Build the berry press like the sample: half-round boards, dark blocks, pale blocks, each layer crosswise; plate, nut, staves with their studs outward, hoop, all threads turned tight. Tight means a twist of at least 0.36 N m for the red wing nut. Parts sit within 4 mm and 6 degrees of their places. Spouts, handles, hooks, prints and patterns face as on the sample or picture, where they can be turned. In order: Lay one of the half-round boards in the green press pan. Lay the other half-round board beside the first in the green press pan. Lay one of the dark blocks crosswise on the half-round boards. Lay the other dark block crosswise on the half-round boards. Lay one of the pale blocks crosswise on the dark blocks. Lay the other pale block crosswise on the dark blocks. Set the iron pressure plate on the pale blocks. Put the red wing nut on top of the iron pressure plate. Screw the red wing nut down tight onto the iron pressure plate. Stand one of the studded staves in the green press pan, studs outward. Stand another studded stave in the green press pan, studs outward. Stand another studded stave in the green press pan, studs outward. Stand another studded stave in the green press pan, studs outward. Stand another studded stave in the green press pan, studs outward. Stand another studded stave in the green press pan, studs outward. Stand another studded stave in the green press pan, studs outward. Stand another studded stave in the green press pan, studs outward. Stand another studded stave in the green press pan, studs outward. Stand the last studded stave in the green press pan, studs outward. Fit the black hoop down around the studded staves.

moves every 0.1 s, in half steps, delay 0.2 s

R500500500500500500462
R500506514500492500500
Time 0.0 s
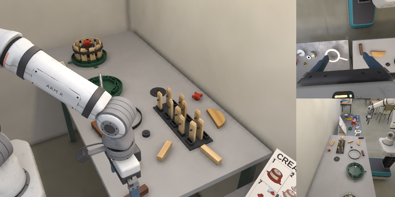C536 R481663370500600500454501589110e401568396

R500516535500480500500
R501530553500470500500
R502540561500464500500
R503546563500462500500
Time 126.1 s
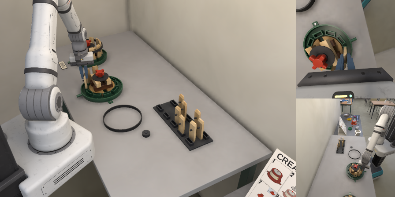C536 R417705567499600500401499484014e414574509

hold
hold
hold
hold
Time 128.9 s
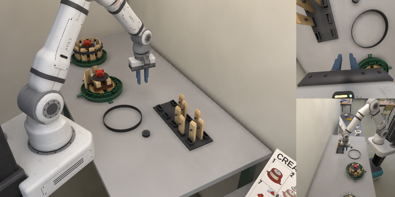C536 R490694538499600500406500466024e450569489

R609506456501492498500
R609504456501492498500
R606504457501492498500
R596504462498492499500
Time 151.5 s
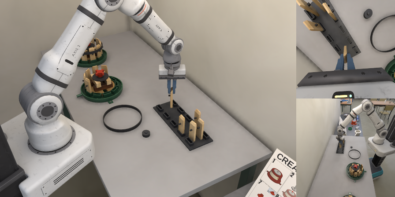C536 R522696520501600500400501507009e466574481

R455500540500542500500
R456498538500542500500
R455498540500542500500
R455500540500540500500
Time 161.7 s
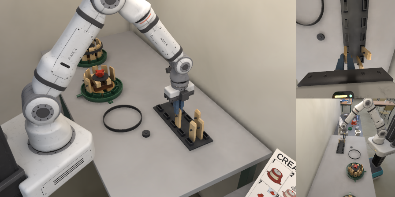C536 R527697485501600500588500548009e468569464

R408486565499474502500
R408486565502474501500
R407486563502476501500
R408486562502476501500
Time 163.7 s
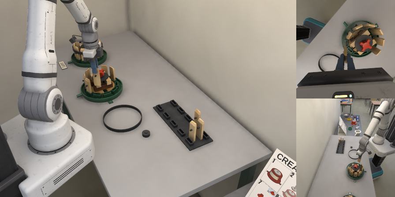C536 R436685548501600500519500598009e421560489

R501518498500500500500
hold
hold
R503516499
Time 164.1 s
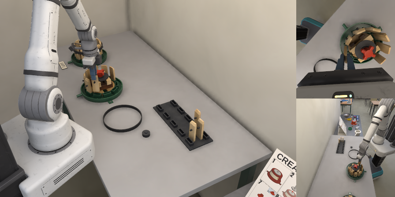C536 R433696551500600500517500599009e421564496

R503532499499500502500
R500540500
R500536500
R499526497
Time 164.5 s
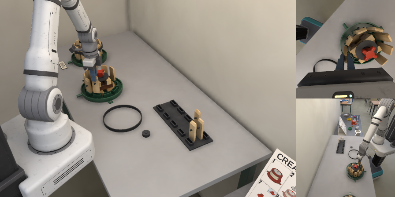C536 R433699551500600500516500599009e422566498

R501516498500500500510
R500508500498500499509
R500506500
hold
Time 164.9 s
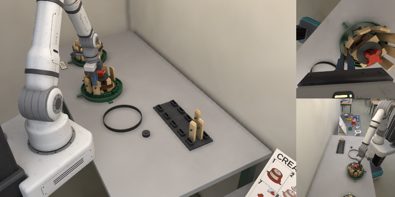C536 R433705551500600500516500599009e423568502

hold
hold
hold
hold
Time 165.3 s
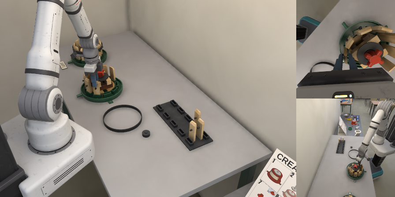C536 R433705551500600499516501599018e423569502

hold
R500494500
R500466500
R507438497500502500506
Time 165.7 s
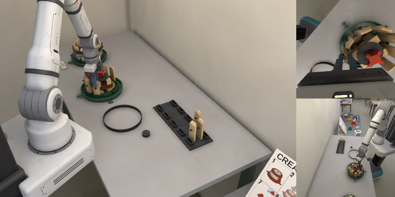C536 R433705551500600499516501599018e423569502

R540442478500510500500
R579468458500518500500
R603490448500524500500
R607496445500526500500
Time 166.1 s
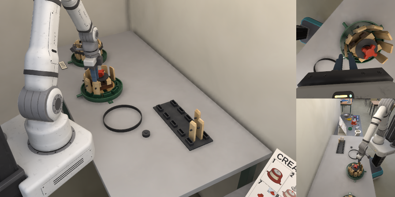C536 R436696549500600500519500598020e423564495

R605500444500526500500
R607502445500524500500
R607502448500524500500
R607502448499524497500
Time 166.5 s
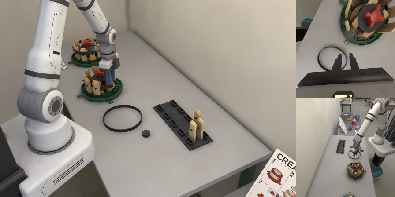C536 R457695538500600500536500593024e433562489

R607502445499526497500
R607502445498526499500
R607502445500524500500
R607502445499524497500
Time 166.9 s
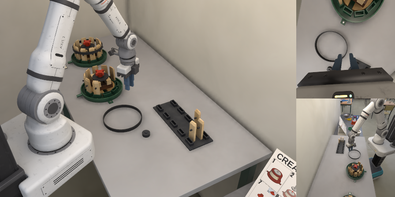C536 R478695528500600500551500586024e444563484

R607502445499524497500
R606502447498524499500
R607502448500526500500
R607502448501526498500
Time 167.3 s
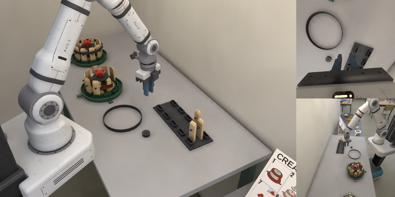C536 R500696516500600500565500576024e455566479

R607502445499524497500
R607500445498524499500
R606502447498524499500
R603502448501524498500
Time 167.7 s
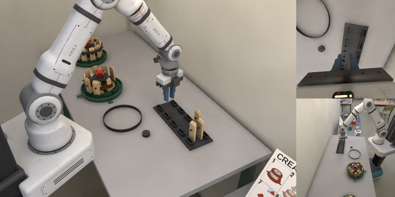C536 R522696505500600500578500563024e466571474

R593502453501522498500
R578500460500518500500
R547500476498510499500
hold
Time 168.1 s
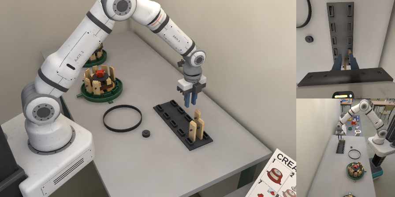C536 R543696495500600501587500549024e477578468

hold
hold
R499522502
R497542501
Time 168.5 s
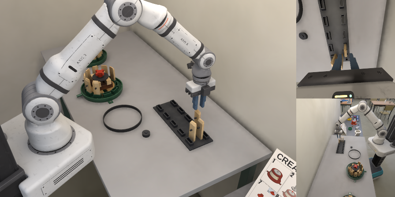C536 R549696492500600500589500545024e480580467

R497550501
R500538500
R498522499
hold
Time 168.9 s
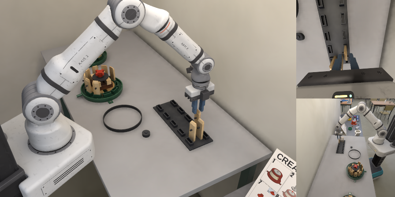C536 R548703492500600500589500545024e483583468

hold
R500498500500502500477
R500500500
hold
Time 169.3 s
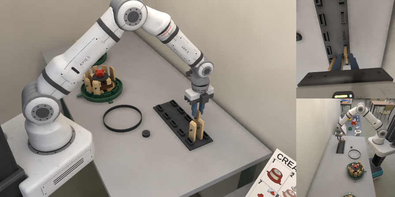C536 R548706492501600500589500545024e484585469

hold
hold
hold
hold
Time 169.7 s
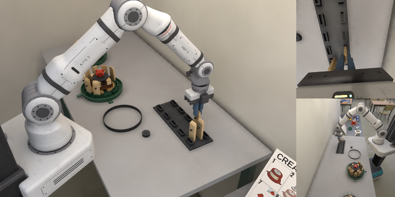C536 R548706492501600500590500544009e484585469

hold
R500474500
R496450502500496500500
R484446514500486500500
R468464527500472500500
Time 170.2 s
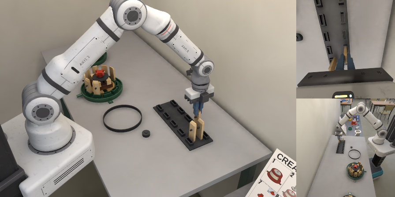C536 R548703492500600500590500544009e484584468

R459482538500464500500
R455490540500460500500
R453496539500460500500
R453498539502460501500
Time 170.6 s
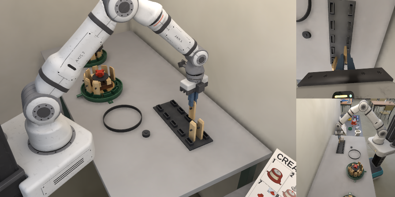C536 R542696498501600500579499561009e477578469

R453500539502460501500
R452498541500460500500
R452498541500460500500
R452498541500460500500
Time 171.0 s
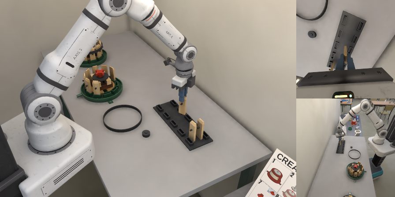C536 R532696505501600500559499581009e472575473

R455500540500460500500
R455500540499460502500
R453500539499460502500
R453500539502460501500
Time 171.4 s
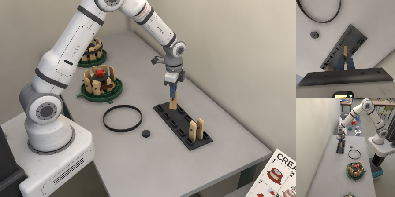C536 R523696514501600500533500594009e467573477

R453500539502460501500
R455498540500460500500
R452500541500460500500
R452500541500460500500
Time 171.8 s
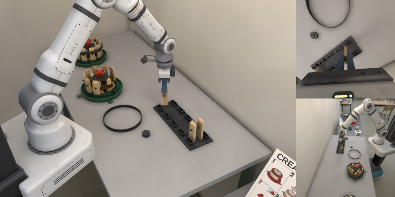C536 R514696522500600500505500600009e463572481

R453500539500460500500
R455498540500460500500
R453500539502460501500
R453500539502460501500
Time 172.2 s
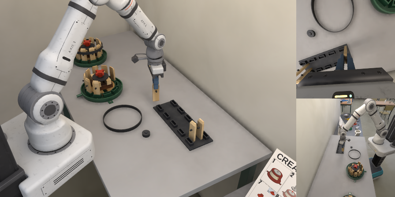C536 R504696530501600500477500597009e458571486

R453500539500460500500
R455498540500460500500
R452500541500462500500
R453500539500460500500
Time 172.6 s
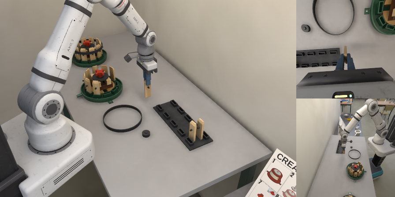C536 R495696538501600500450500587009e453571490

R453500539500460500500
R455500540502460501500
R453500539502460501500
R452500541500460500500
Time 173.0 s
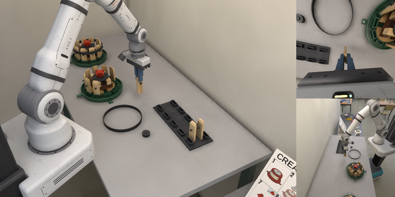C536 R485696547501600500428500570009e448571494

R452498541500460500500
R454500542500460500500
R455500540500460500500
R453500539500460500500
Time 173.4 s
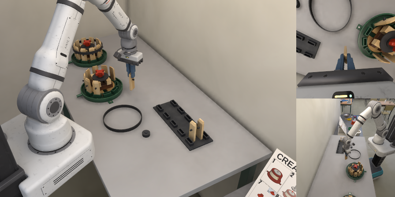C536 R476696555501600501411500546009e444572498

R453500539502460501500
R453500539502460501500
R455500540500460500500
R455500540500460500500
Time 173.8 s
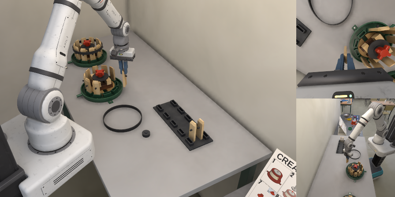C536 R467696562501600501403500523009e439573502

R454500537500462500500
R459500533500466500500
R474498521500478500500
hold
